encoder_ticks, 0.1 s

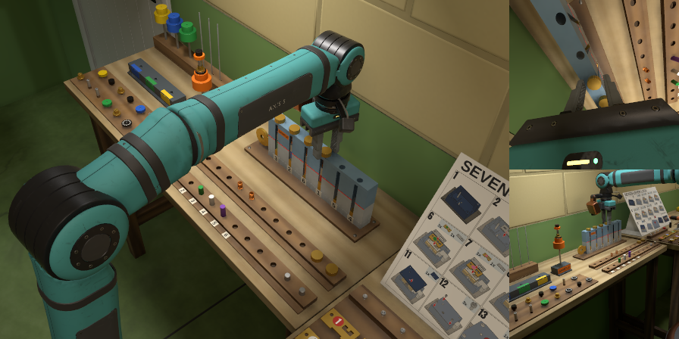R joints 8 3 93 0 84 -71, 684 -86 137, 0 0 -100, -89 45 0, 34. Camera -64 -468 885, 57 44 -70, 60 -80 -1
2138,2082,3101,2047,3006,1240,34

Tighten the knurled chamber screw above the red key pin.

2138,2082,3100,2048,3008,871,39
